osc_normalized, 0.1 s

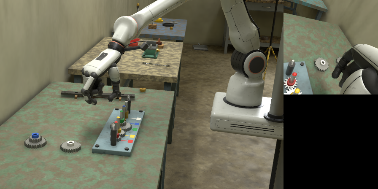R 562 405 122, -6 7 -100, 61 79 2, 29, tips 23 31 154, 23 102 156, 9 62 105, -14 57 92, -31 56 81. Base. Camera 144 1722 628, 19 -93 -32, -97 -22 5

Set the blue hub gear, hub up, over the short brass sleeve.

[0.115, 0.085, -0.020, 0.002, -0.006, -0.041, 0.57, 0.000, 0.000, 0.000, 0.000, 0.000, 0.000, 0.000, 0.000, 0.000, 0.000, 0.000, 0.000, 0.002, -0.001, 0.009, 0.000, 0.000, 0.000]
